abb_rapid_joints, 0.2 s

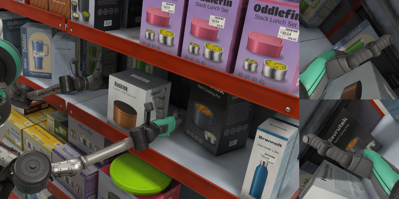R joints 63 22 -57 64 -59 26 -151, 647 54 1276, -7 100 -4, 100 6 -7, 73, tips 123 19 41, 23 107 124, 4 108 126, -12 104 122, -29 104 102. L joints 1 40 -11 139 -29 -79 150, 477 305 1283, 99 -11 -5, -10 -99 9, 75, tips 123 -19 41, 24 -110 123, 6 -108 126, -12 -105 122, -29 -104 102. Torso joints 438. Camera 481 -1069 1832, 9 91 -41, 99 -6 10
T_ROB_R: MoveAbsJ [62.9,21.7,-56.7,64.5,-58.5,26.5,-151.5], vmax, fine, tool0;
T_ROB_R: g_MoveTo 73.5;
T_ROB_R: Set_thumb [123.3,19.1,41.2];
T_ROB_R: Set_index [22.8,106.9,123.8];
T_ROB_R: Set_middle [4.2,108.2,126.0];
T_ROB_R: Set_ring [-11.8,104.0,122.3];
T_ROB_R: Set_little [-29.2,104.2,102.0];
T_ROB_L: MoveAbsJ [1.5,40.3,-11.5,139.5,-29.3,-79.4,149.6], vmax, fine, tool0;
T_ROB_L: g_MoveTo 75.2;
T_ROB_L: Set_thumb [123.2,-18.9,41.1];
T_ROB_L: Set_index [23.8,-109.9,122.7];
T_ROB_L: Set_middle [5.6,-108.2,125.7];
T_ROB_L: Set_ring [-12.3,-105.1,122.0];
T_ROB_L: Set_little [-29.2,-104.2,102.0];
Set_torso [437.7];

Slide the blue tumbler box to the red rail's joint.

T_ROB_R: MoveAbsJ [62.8,20.1,-53.5,57.5,-58.0,25.3,-155.5], vmax, fine, tool0;
T_ROB_R: g_MoveTo 73.7;
T_ROB_R: Set_thumb [123.8,19.0,41.3];
T_ROB_R: Set_index [23.2,110.7,121.6];
T_ROB_R: Set_middle [4.2,108.1,126.0];
T_ROB_R: Set_ring [-11.7,103.9,122.4];
T_ROB_R: Set_little [-27.9,104.1,102.2];
T_ROB_L: MoveAbsJ [-7.0,42.2,1.2,138.6,-23.3,-71.0,149.3], vmax, fine, tool0;
T_ROB_L: g_MoveTo 75.1;
T_ROB_L: Set_index [23.8,-109.8,122.8];
T_ROB_L: Set_middle [5.2,-108.8,125.6];
T_ROB_L: Set_ring [-12.3,-104.9,122.1];
T_ROB_L: Set_little [-28.0,-104.5,102.1];
Set_torso [438.9];
